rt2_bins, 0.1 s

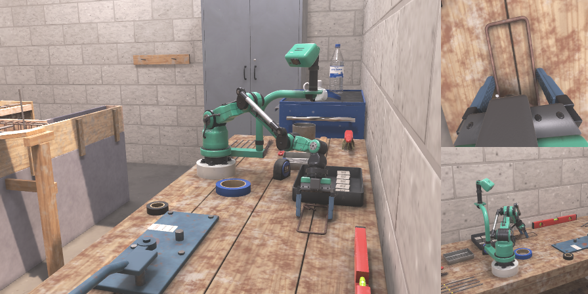R 335 379 15, 43 0 -90, 1 -100 0, 72. Camera 1389 452 446, -93 -29 -23, -29 96 -2

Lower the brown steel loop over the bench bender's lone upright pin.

0 129 128 134 128 128 128 47
